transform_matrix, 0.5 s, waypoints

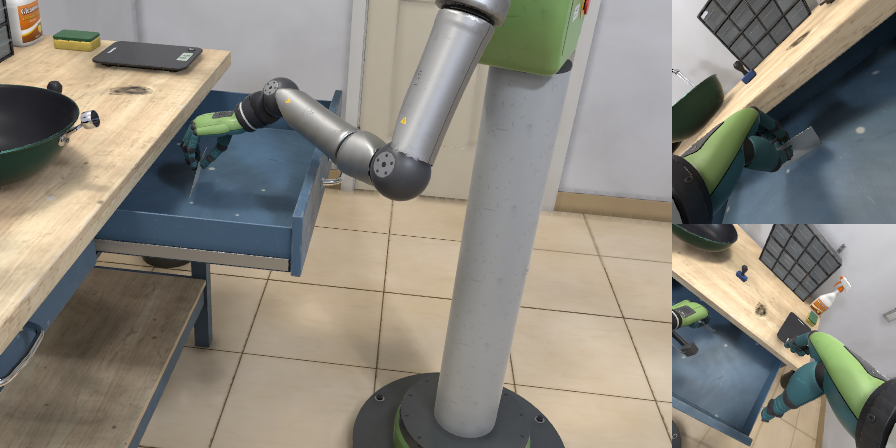R 514 0 1109, 0 0 -100, 91 41 0, 96, tips 15 -12 123, 21 106 124, 4 106 125, -13 107 122, -28 104 102. L 552 283 797, 29 11 -95, -89 -32 -31, 0, tips 15 -41 124, 21 -54 125, 4 -56 124, -13 -52 121, -27 -53 109. Camera -247 1387 1421, 36 -80 -49, -90 -44 5
right matrix: -0.408 0.913 0.000 0.514 0.913 0.408 0.000 0.000 0.000 0.000 -1.000 1.109; gripper: 0.096; thumb: 0.015 -0.012 0.123; index: 0.021 0.106 0.124; middle: 0.004 0.106 0.125; ring: -0.013 0.107 0.122; little: -0.028 0.104 0.102
left matrix: 0.340 -0.895 0.289 0.552 -0.940 -0.322 0.111 0.283 -0.006 -0.310 -0.951 0.797; gripper: 0.000; thumb: 0.015 -0.041 0.124; index: 0.021 -0.054 0.125; middle: 0.004 -0.056 0.124; ring: -0.013 -0.052 0.121; little: -0.027 -0.053 0.109

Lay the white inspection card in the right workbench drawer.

right matrix: -0.408 0.913 -0.001 0.514 0.913 0.408 0.000 0.000 0.000 -0.001 -1.000 1.109
left matrix: 0.340 -0.895 0.287 0.517 -0.940 -0.323 0.108 0.270 -0.004 -0.307 -0.952 0.765; thumb: 0.015 -0.043 0.123; index: 0.021 -0.052 0.124; middle: 0.004 -0.055 0.124; ring: -0.013 -0.053 0.121
